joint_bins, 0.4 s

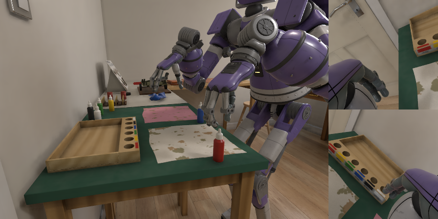R joints 62 4 -33 120 1 -115 34, 494 -31 149, 0 0 -100, 100 0 0, 96, tips 15 -12 123, 23 106 124, 6 106 125, -10 40 66. L joints 48 43 -9 120 29 -94 36, 507 300 115, 0 0 -100, -97 -23 0, 42, tips 15 -18 124, 23 -75 125, 6 -75 125, -10 -40 66. Torso joints 398. Base. Camera 797 637 259, -38 -89 -26, -92 40 -3

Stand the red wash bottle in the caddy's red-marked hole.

128 128 128 128 128 128 128 255 128 128 128 128 128 128 128 128 128 128 128 128 110 124 124 120 115 151 128 112 128 128 128 128 128 128 128 128 128 128 128 128 128 128 128 128
